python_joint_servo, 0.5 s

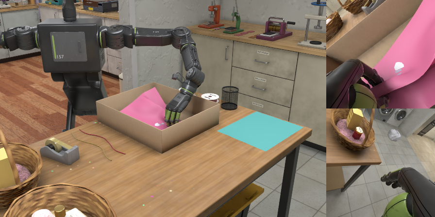R joints 71 79 -45 130 -103 88 -132, 397 -310 244, 0 0 -100, 100 0 0, 96, tips 15 -12 123, 21 106 124, 4 106 125, -13 107 122, -28 104 102. L joints 71 91 -92 86 132 -53 -71, 374 490 28, -4 -5 -100, -69 72 -1, 12, tips 17 -37 123, 21 -58 125, 4 -71 124, -12 -61 121, -28 -65 110. Torso joints 376. Camera 1760 454 699, -92 0 -40, 0 100 -1
right.servo_j([1.247, 1.382, -0.789, 2.274, -1.805, 1.537, -2.312])
right.gripper.move(0.096)
right.move_thumb(0.015, -0.012, 0.123)
right.move_index(0.021, 0.106, 0.124)
right.move_middle(0.004, 0.106, 0.125)
right.move_ring(-0.013, 0.107, 0.122)
right.move_little(-0.028, 0.104, 0.102)
left.servo_j([1.234, 1.596, -1.613, 1.500, 2.303, -0.924, -1.247])
left.gripper.move(0.012)
left.move_thumb(0.017, -0.037, 0.123)
left.move_index(0.021, -0.058, 0.125)
left.move_middle(0.004, -0.071, 0.124)
left.move_ring(-0.012, -0.061, 0.121)
left.move_little(-0.028, -0.065, 0.110)
torso.move(0.376)

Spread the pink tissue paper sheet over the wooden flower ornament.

right.servo_j([1.248, 1.379, -0.789, 2.274, -1.806, 1.539, -2.311])
left.servo_j([1.208, 1.579, -1.632, 1.490, 2.331, -0.888, -1.280])
left.gripper.move(0.081)
left.move_thumb(0.015, 0.009, 0.123)
left.move_index(0.021, -0.099, 0.126)
left.move_middle(0.004, -0.104, 0.125)
left.move_ring(-0.013, -0.101, 0.123)
left.move_little(-0.029, -0.097, 0.106)
